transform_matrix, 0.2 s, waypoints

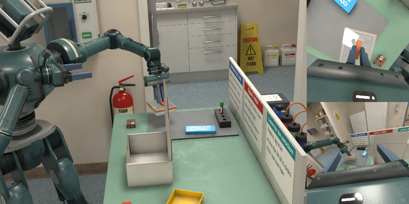R 377 38 1271, 42 90 -7, 90 -43 -2, 110. L 392 449 1014, 31 -17 -94, -49 -87 0, 13. Base. Camera 1522 -929 1716, -60 71 -37, 78 63 -7
right matrix: 0.044 0.904 0.425 0.377 0.057 -0.427 0.903 0.038 0.997 -0.016 -0.070 1.271; gripper: 0.110
left matrix: 0.817 -0.489 0.307 0.392 -0.459 -0.872 -0.167 0.449 0.350 -0.004 -0.937 1.014; gripper: 0.013
base: 0.000 0.000 0.000

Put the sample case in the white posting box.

right matrix: 0.045 0.904 0.425 0.377 0.056 -0.427 0.903 0.037 0.997 -0.016 -0.070 1.271
left matrix: 0.934 -0.057 0.352 0.404 -0.059 -0.998 -0.005 0.341 0.352 -0.016 -0.936 1.040; gripper: 0.000
base: 0.000 0.000 -0.001
